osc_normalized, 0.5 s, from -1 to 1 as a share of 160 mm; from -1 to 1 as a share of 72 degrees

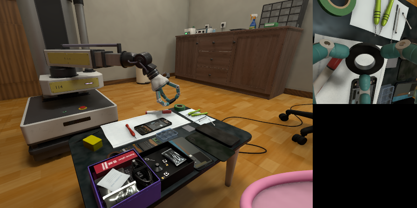R 623 400 342, 43 38 -81, 89 -32 33, 49, tips 0 -32 134, 28 16 134, -29 16 134. Camera 1163 -73 599, -77 54 -35, 58 82 0

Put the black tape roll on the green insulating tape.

[-0.138, 0.347, -0.002, 0.020, 0.019, -0.030, 0.52, 0.000, 0.000, 0.000, 0.000, 0.000, 0.000, 0.000, 0.000, 0.000]
